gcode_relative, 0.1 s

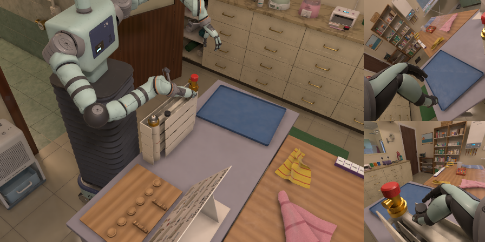R 497 10 1098, 3 74 -67, 100 -4 0, 22, tips 13 15 105, 13 63 105, 5 37 62. L 494 328 1175, 1 0 -100, -98 17 -1, 50, tips 13 -9 105, 20 -71 106, 6 -71 106. Base. Camera 821 -1034 1968, -23 68 -69, 93 36 4

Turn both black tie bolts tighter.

T1 G91 G1 X0.0 Y0.0 Z0.0 A0.0 B0.0 C0.0 S20.6
T1 M100 (thumb) 0.5 1.2 0.7
T1 M100 (index) 0.1 -2.2 1.0
T2 G91 G1 X0.0 Y0.0 Z0.0 A0.0 B0.0 C0.0 S49.9
